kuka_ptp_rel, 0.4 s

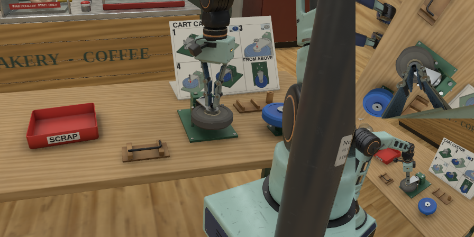R joints 30 22 27 111 -13 50 -124, 468 -59 120, 0 0 -100, 79 61 0, 11. Torso joints 256. Base. Camera -267 366 509, 81 -35 -47, -40 -92 -1

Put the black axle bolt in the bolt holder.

PTP_REL {A1 0.13, A2 -1.05, A3 0.16, A4 0.04, A5 0.20, A6 0.68, A7 -0.34}
GRIP(0.0)
